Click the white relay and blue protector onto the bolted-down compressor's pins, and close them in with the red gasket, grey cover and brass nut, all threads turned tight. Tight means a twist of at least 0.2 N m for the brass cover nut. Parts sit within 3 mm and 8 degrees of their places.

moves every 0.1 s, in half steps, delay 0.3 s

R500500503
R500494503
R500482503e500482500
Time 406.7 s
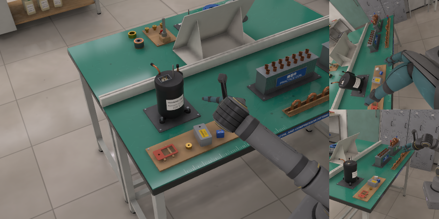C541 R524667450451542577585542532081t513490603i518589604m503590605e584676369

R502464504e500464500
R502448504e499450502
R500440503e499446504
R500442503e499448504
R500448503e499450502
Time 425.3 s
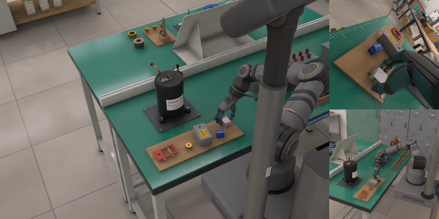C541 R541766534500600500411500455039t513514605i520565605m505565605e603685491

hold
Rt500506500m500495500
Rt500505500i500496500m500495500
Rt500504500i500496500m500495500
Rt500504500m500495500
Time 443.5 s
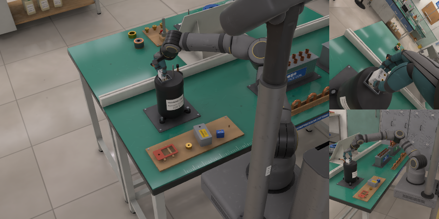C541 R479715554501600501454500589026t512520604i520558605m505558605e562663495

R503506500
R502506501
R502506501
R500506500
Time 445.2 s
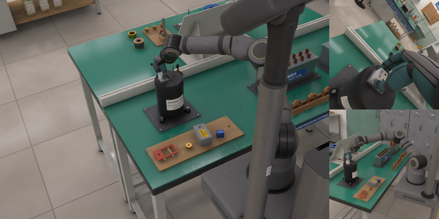C541 R479719554502600502454499589024t512521604i519557605m505557605e562663495

R502536504
R503538502
R502532501
hold
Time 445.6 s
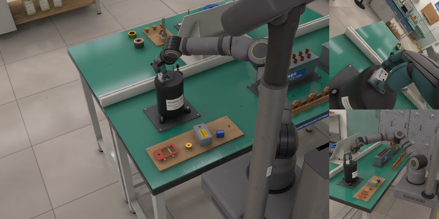C541 R479720554501600502454498589024t512521604i519557605m505557604e561663495

hold
R500524503e503512505
R500514503
R500506503
R502500501
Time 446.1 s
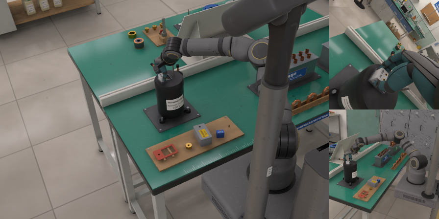C541 R479721554501600502454498589024t512521604i519557605m505557604e561664496

R502496501
R502496501
R502496501
hold
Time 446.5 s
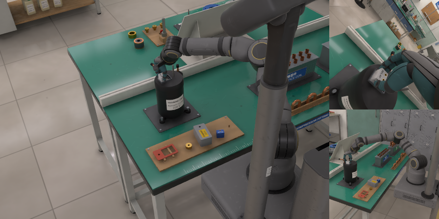C541 R479720554502600502454499589024t512521604i519557605m505557604e562664496

hold
R502498501t501515496i499493498m500493498
Rt500501500i499500500m500499500
R502500501t500499500i500501500m500501500
Rt500499500i500502500m500502500
Rt500499500i500502500m500502500
Rt500498500i500503500m500503500
R500500500t500493500i500506500m500506500
Rt500494500i501504500m500504500
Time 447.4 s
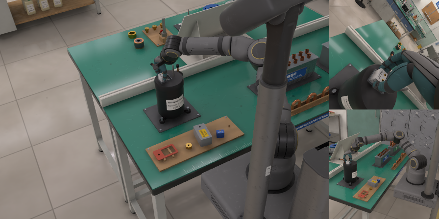C541 R479720554502600501454500589029t512518604i519560605m505560605e562664496

Rt500497500m500503500
R502496501t500499500i501502500m500502500
R503480500503500502500i500502500m500502500
R504460498508504506500
R513446490519512518500e532458472
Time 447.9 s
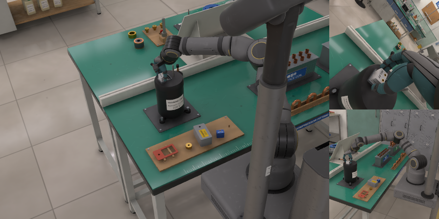C541 R479720554502600501454500589039t512513604i520564605m505564605e562664496

R527446478530520526500
R548466464538532535500
R565492449539542541500e546424419
R573518443534550544500e534448438
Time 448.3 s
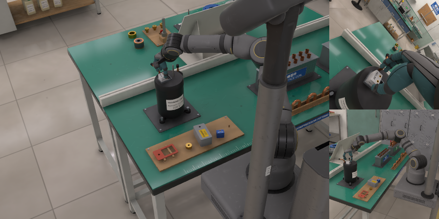C541 R479714554498600506456493590041t512512604i520566605m505566605e564660493

R573534446524556547500e523474464
R568542449513562545500e509494489
R565546452501568541500e498506506
R564548454488572534500e492512517
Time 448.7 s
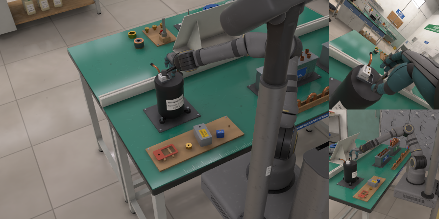C541 R489711547480593532483465592041t512512604i520566605m505566605e573647481

R562550457479572530500
R559552460469572524500
R557554463462572519500
R554556464459574514500
